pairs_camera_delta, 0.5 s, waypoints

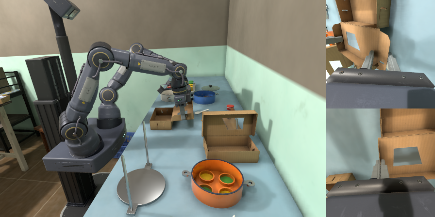R 96 39 895, 17 92 36, 12 -38 92, 0. L 124 -23 1091, 5 95 -29, 19 28 94, 34. Base. Camera 457, -6 -92 -38

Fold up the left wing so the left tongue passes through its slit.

R: position x=+0 y=+0 z=+0 | L: position x=-2 y=-7 z=-5 rotation rx=+19.8 ry=-2.3 rz=-3.5 grip=-7 | base forward=+0 left=+0 turn_left=+0.0
